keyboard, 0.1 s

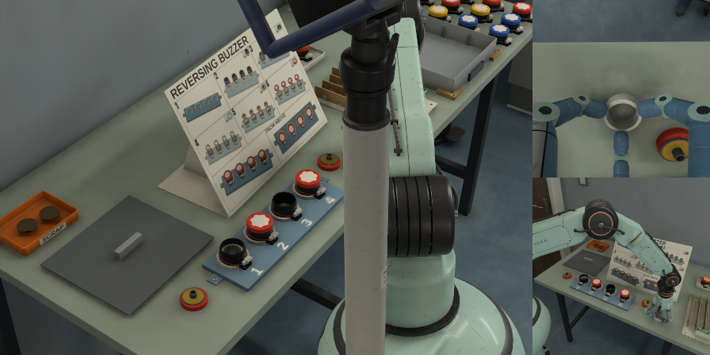R 241 1183 1574, 1 100 0, -91 1 -40, 37, tips 0 -25 134, 24 14 133, -23 13 134. Base. Camera 1996, 0 62 78, 100 -1 0

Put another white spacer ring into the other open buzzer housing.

> x15 index -1 0 0 middle 1 0 0
